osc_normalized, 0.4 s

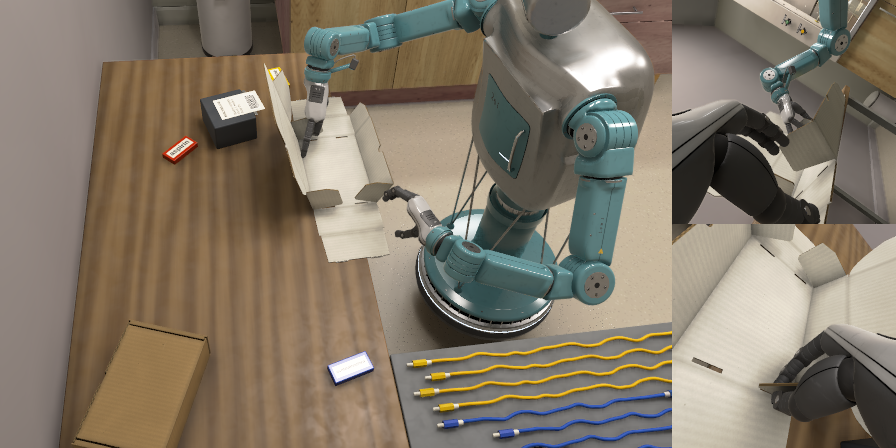R 567 -206 818, -1 -21 -98, 44 88 -20, 35, tips 13 46 122, 18 57 121, -2 136 115. L 489 138 840, 34 -61 -72, -4 75 -66, 69, tips 15 -5 125, 22 -89 125, 4 -90 125. Base. Camera 976 913 1940, -25 -57 -79, -94 33 6

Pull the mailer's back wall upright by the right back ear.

[-0.001, 0.012, -0.001, 0.014, -0.009, -0.143, 0.58, 0.000, 0.000, 0.000, 0.000, 0.000, 0.000, 0.000, 0.000, 0.000, 0.000, 0.000, 0.000, 0.000, 0.000, 0.000, -0.44, 0.000, 0.000, 0.000, 0.000, 0.000, 0.000, 0.000, 0.000, 0.000, 0.000, 0.000, 0.000]
